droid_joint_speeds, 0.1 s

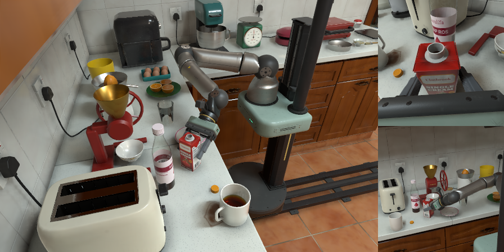R joints 26 81 87 130 -146 61 -97, 491 356 64, 64 58 -49, 67 -74 0, 71. Torso joints 516. Camera 610 975 635, -15 -79 -59, -97 22 -5

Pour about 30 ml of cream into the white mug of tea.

[-0.02, -0.02, 0.00, -0.03, 0.02, -0.02, -0.02, 0.38, 0.000]
